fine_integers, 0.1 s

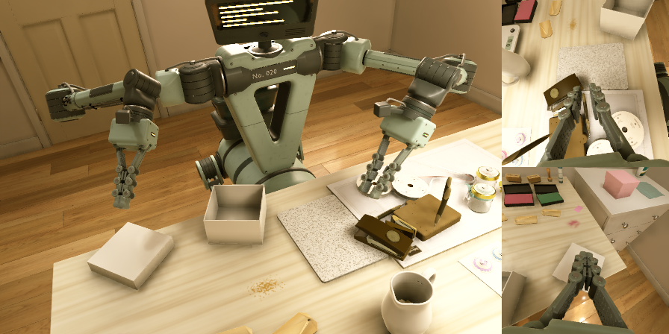R 440 -469 137, 65 -42 -64, -54 -84 0, 0. L 586 7 95, 11 -57 -81, -98 -19 0, 16. Camera 1090 -404 609, -78 24 -58, 36 93 -9
44025,-46896,13659,25362,-7526,11930,0,58589,710,9462,20557,-16973,6633,1600

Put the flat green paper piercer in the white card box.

44034,-46899,13645,25357,-7528,11920,19,59443,2435,7562,20213,-17291,6521,1600
